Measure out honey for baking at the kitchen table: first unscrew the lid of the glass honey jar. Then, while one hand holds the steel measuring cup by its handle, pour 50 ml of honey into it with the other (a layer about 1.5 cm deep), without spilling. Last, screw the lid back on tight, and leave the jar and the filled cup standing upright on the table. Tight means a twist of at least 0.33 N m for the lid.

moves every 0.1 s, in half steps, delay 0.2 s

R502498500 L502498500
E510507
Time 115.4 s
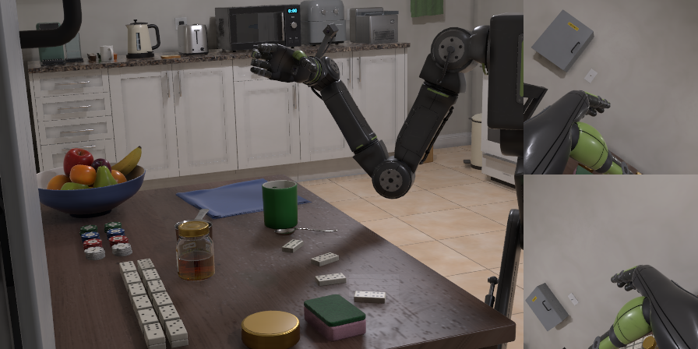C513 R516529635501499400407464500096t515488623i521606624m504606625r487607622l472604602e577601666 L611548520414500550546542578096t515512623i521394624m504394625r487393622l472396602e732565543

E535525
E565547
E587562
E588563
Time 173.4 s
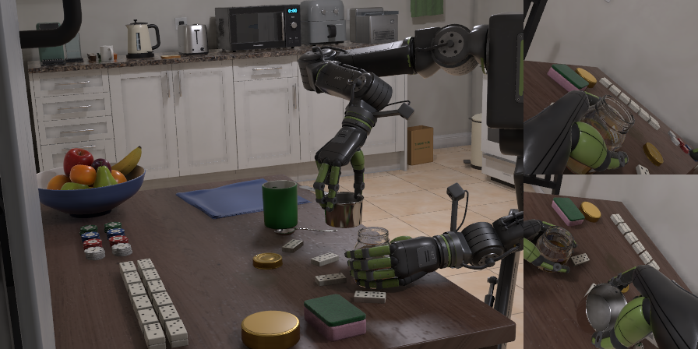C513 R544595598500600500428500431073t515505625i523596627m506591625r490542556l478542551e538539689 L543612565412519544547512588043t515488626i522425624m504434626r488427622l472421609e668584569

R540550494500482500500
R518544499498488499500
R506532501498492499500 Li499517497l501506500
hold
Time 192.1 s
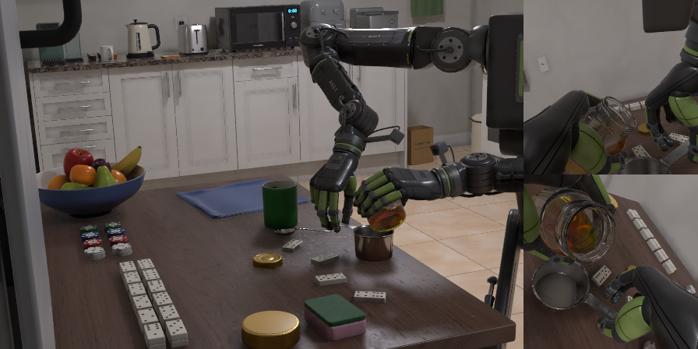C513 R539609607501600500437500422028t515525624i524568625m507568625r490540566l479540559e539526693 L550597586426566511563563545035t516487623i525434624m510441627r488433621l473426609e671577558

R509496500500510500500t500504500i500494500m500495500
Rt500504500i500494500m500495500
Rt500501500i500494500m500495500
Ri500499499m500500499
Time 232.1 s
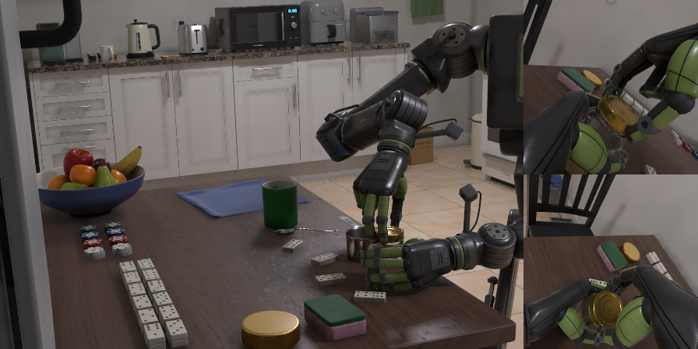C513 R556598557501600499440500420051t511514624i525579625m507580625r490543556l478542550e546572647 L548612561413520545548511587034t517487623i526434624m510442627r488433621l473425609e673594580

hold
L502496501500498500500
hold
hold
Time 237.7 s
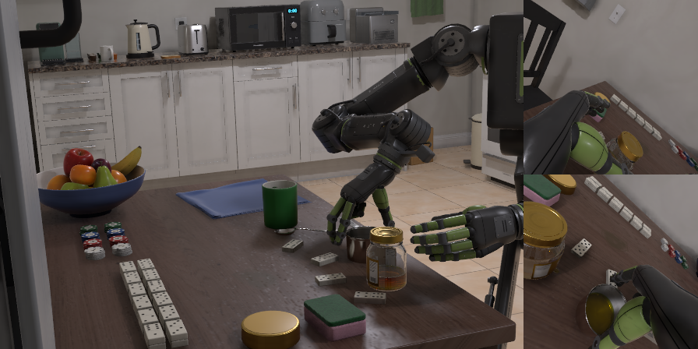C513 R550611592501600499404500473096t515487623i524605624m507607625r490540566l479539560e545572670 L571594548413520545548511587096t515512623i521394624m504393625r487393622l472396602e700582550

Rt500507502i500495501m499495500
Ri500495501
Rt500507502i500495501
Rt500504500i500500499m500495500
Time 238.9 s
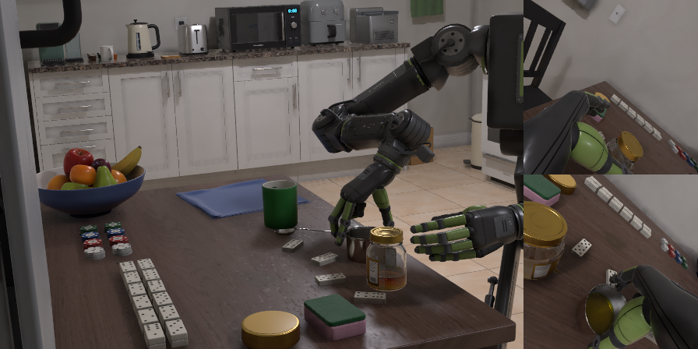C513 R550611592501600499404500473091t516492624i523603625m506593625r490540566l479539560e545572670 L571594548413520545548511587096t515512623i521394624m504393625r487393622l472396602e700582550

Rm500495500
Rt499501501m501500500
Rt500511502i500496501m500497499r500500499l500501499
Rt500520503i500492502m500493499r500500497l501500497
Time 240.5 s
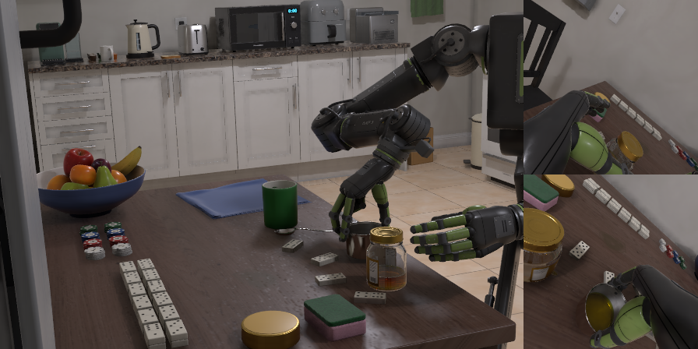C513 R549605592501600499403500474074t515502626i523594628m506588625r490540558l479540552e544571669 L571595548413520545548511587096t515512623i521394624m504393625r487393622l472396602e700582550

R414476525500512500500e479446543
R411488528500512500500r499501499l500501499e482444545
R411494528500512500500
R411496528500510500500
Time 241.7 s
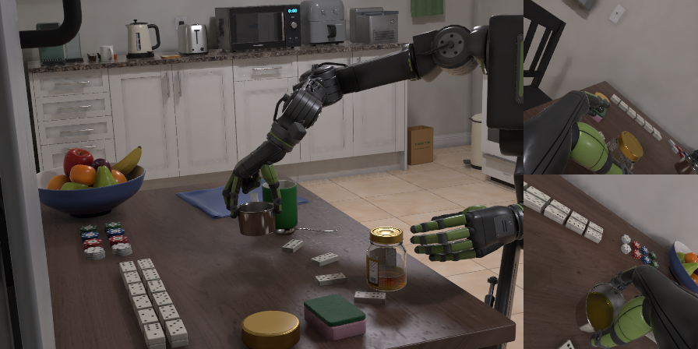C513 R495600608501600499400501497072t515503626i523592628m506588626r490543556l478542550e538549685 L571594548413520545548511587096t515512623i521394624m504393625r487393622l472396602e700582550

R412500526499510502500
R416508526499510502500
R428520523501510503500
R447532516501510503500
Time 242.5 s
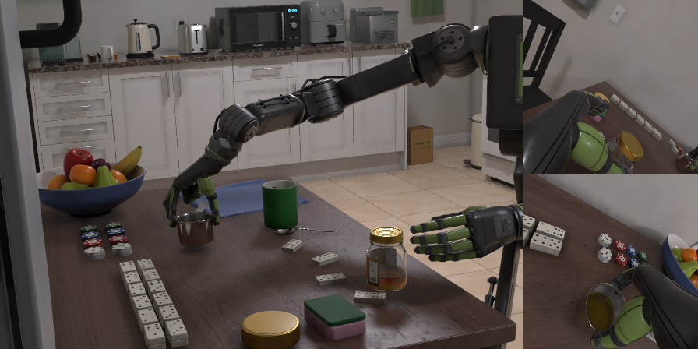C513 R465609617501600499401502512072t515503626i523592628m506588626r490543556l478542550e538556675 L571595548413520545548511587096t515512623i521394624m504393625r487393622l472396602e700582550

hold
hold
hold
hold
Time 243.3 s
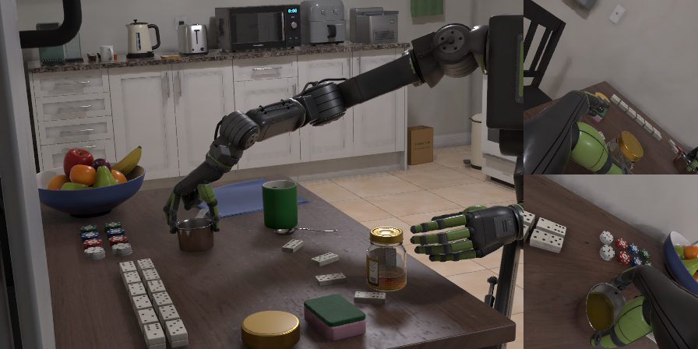C513 R465611617501600499401501512072t515503626i523592628m506588626r490543556l478542550e538558675 L571595548413520545548511587096t515512623i521394624m504393625r487393622l472396602e700582550

hold
hold
R504498502t498517500i500498500m500483497
R504504502
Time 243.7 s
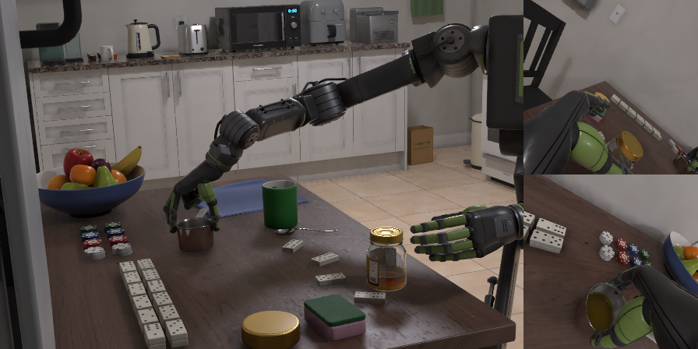C513 R465611617501600499401501512072t515503626i523592628m506588626r490543556l478542550e538558675 L571594548413520545548511587096t515512623i521394624m504393625r487393622l472396602e700582550

R502506501
R502508501
R504496502
R504494502
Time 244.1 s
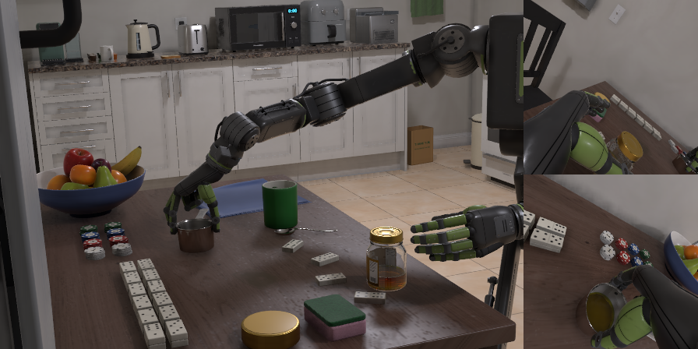C513 R465612617500600499401501512072t514502626i523591627m506587625r490543556l478542550e538558674 L571594548413520545548511587096t515512623i521394624m504393625r487393622l472396602e700582550

hold
hold
hold
hold
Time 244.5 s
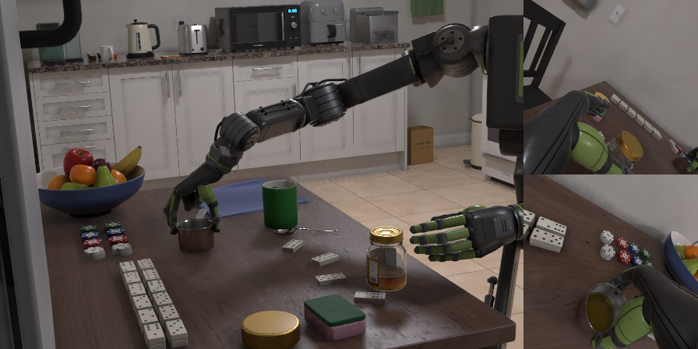C513 R465612617501600499401501512072t514502626i523591627m506587625r490543556l478542550e538558675 L571595548413520545548511587096t515512623i521394624m504393625r487393622l472396602e700582550

Rt500510500m500491499
Rt500501500i500499500m500499500
R502494501t500498500i500502500m500502500
Rt500496501i500504500m500504500
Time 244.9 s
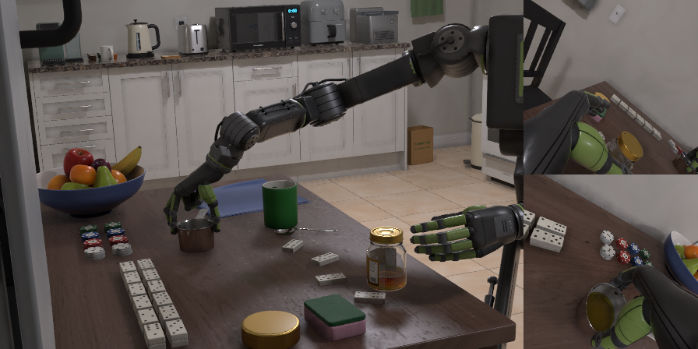C513 R465612617501600499401501512072t514502625i523591627m506588625r490543556l478542550e538558675 L571594548413520545548511587096t515512623i521394624m504393625r487393622l472396602e700582550

Rt500493499i500508499m500512500r500499502l500499501
Rt501490498i500509498m500515500r500498504l500499503
Rt501493499i501506499m500511500r500496505l501498506
Ri501504499r500498506l500499504
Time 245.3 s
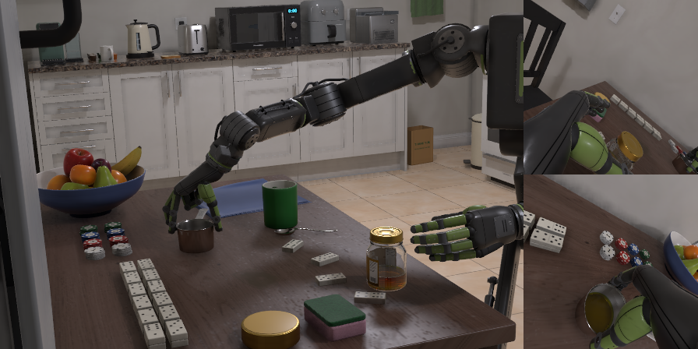C513 R465611617501600499401501512085t514496625i523597627m506596626r490543557l478541551e538558675 L571594548413520545548511587096t515512623i521394624m504393625r487393622l472396602e700582550

Rr500500504
Rr500501503l500500502
Ri500501500r500500502
Ri500501500r500500502
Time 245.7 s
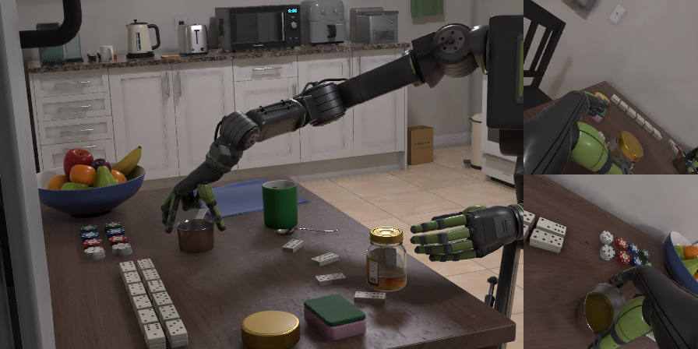C513 R465611617501600499401501512096t515491624i524602626m506604626r490540563l478540556e538558674 L571595548413520545548511587096t515512623i521394624m504393625r487393622l472396602e700582550

R502498501r500500502l501500502
hold
hold
Rl500499501
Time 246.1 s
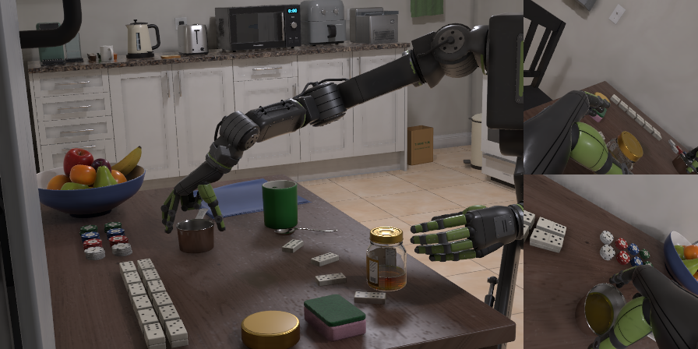C513 R465611617501600499401501512096t515491624i524603625m506604626r490541565l478540558e538558674 L571594548413520545548511587096t515512623i521394624m504393625r487393622l472396602e700582550

hold
hold
R504484502
R504456502
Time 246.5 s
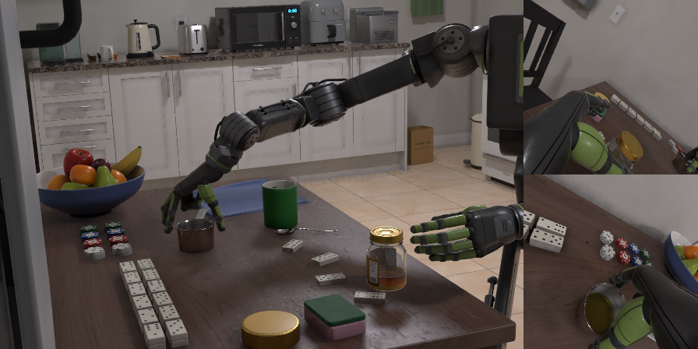C513 R465611617501600499401501512096t515491624i524603625m506604626r490541566l478539559e538558674 L571594548413520545548511587096t515512623i521394624m504393625r487393622l472396602e700582550

R506426507497500501500
R511408516493500506500
R516412527487500510500e499430567
R519430535481500513500e503388582
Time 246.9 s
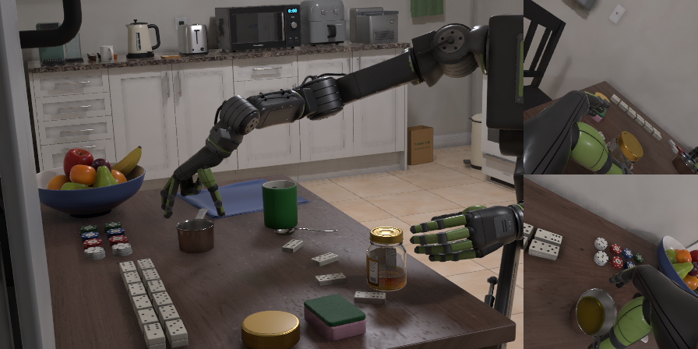C513 R465601618500600497401500512096t515491624i524603625m506604626r490541566l478539559e538555676 L571594548413520545548511587096t515512623i521394624m504393625r487393622l472396602e700582550

R523446537478500514500e510342575
R528452535476500514500e519320546
R529454533477500512500
R522458534481500509500
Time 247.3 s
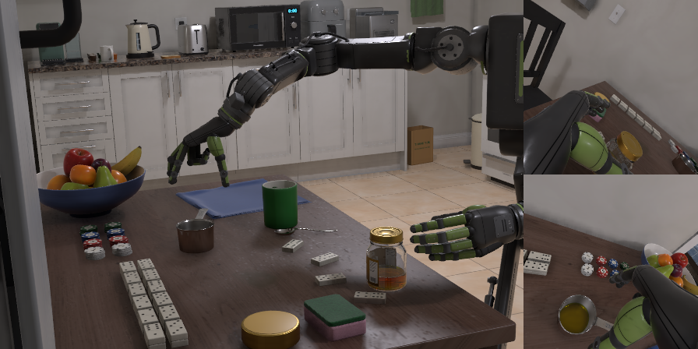C513 R469587624489598484401491513096t515491624i524603625m506604626r490541566l478539559e538531692 L571594549413520545548511587096t515512623i521394624m504393625r487393622l472396602e700582550

R517468530483500508500
R512480518
hold
R504496502500500500500
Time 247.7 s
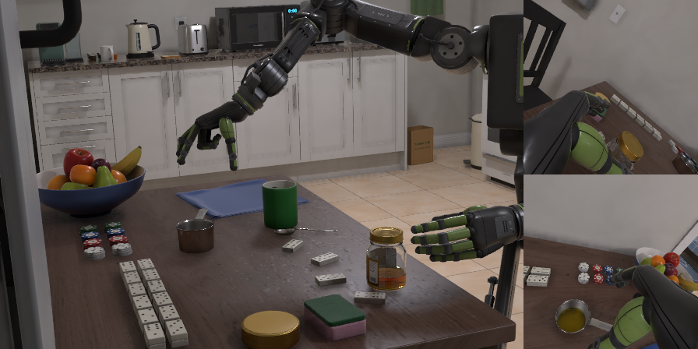C513 R473579629482594471402486514096t515491624i524603625m506604626r490541566l478539559e545506697 L571594548413520545548511587096t515512623i521394624m504393625r487393622l472396602e700582551

hold
hold
hold
R502498501
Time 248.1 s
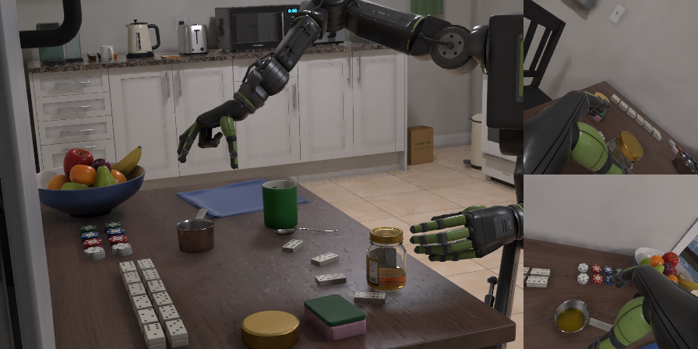C513 R473579630482594471402486514096t515491624i524603625m506604626r490541566l478539559e546504698 L571595548413520545548511587096t515512623i521394624m504393625r487393622l472396602e700582550

hold
hold
hold
hold
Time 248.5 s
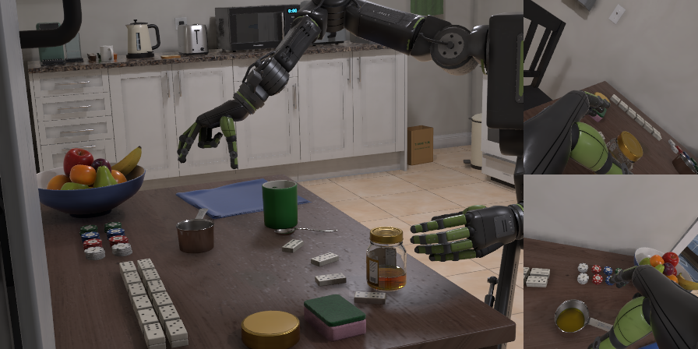C513 R473579630482594471402486514096t515491624i524603625m506604626r490541566l478539559e546505698 L571594548413520545548511587096t515512623i521394624m504393625r487393622l472396602e700582550

hold
hold
hold
hold
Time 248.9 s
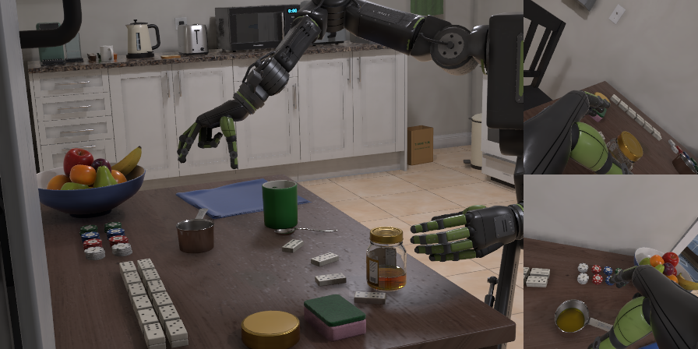C513 R473579630482594471402486514096t515491624i524603625m506604626r490541566l478539559e546505698 L571594548413520545548511587096t515512623i521394624m504393625r487393622l472396602e700582550

hold
hold
hold
hold
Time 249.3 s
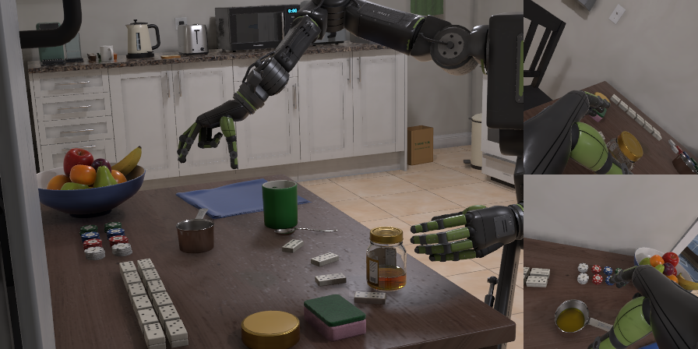C513 R473579630482594471402486514096t515491624i524603625m506604626r490541566l478539559e546505698 L571594548413520545548511587096t515512623i521394624m504393625r487393622l472396602e700582550

done
